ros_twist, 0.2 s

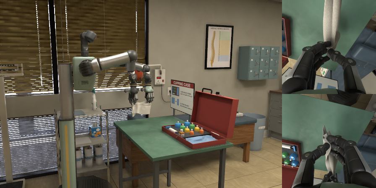R 477 10 221, 3 -6 -100, -43 90 -6, 0, tips 0 -6 143, 23 5 145, 0 11 147, -23 5 145. L 636 83 218, 4 -5 -100, -42 90 -6, 0, tips 0 6 144, 23 -3 145, 0 -10 148, -23 -2 145. Base. Camera 86 -2050 631, 21 96 -15, 98 -22 0

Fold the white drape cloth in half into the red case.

right_twist: {linear: {x: 0.093, y: -0.056, z: 0.013}, angular: {x: -0.07, y: -0.04, z: 0.31}}
right_gripper: {position: 0.000}
right_thumb: {thumb_x: 0.000, thumb_y: 0.000, thumb_z: 0.000}
right_index: {index_x: 0.000, index_y: 0.000, index_z: 0.000}
right_middle: {middle_x: 0.000, middle_y: 0.000, middle_z: 0.000}
right_ring: {ring_x: 0.000, ring_y: 0.000, ring_z: 0.000}
left_twist: {linear: {x: 0.065, y: -0.011, z: 0.010}, angular: {x: -0.05, y: -0.01, z: 0.27}}
left_gripper: {position: 0.000}
left_thumb: {thumb_x: 0.000, thumb_y: 0.000, thumb_z: 0.000}
left_index: {index_x: 0.000, index_y: 0.000, index_z: 0.000}
left_middle: {middle_x: 0.000, middle_y: 0.000, middle_z: 0.000}
left_ring: {ring_x: 0.000, ring_y: 0.000, ring_z: 0.000}
cmd_vel: {linear: {x: 0.000, y: 0.000}, angular: {z: 0.00}}
